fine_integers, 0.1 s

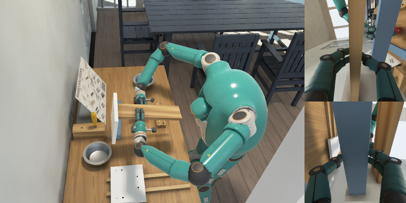R 451 -89 200, 3 100 0, -15 0 99, 53, tips 0 -35 145, 12 35 146, -12 35 146. L 485 4 303, -3 -100 1, 17 -2 -98, 11, tips 0 15 145, 12 -14 146, -12 -13 146. Base. Camera 573 957 1283, -12 -72 -68, -99 13 4
45092,-8900,20012,-1271,21318,21332,5306,0,-3507,14478,1151,3509,14631,-1152,3507,14624,48475,416,30321,2255,21287,-21601,1107,0,1500,14509,1151,-1352,14594,-1152,-1280,14611,0,0,0

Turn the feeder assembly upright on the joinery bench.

44071,-8865,20091,1421,22518,22559,3831,0,510,12817,1152,203,13641,-1151,203,13632,49697,410,29590,-368,22502,-22916,42,0,-2074,12293,1151,1619,12879,-1152,1551,13046,10,0,1
